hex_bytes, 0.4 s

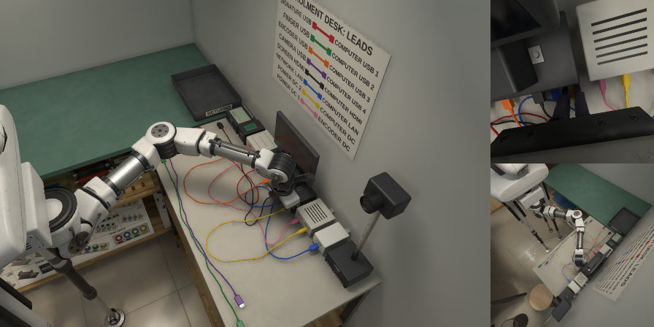R 137 944 638, 15 99 8, 45 1 -89, 10. Base. Camera 976, 0 75 66, 100 -1 0

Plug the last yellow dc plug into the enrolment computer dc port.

7E27FC7FA800800800FFF800800800
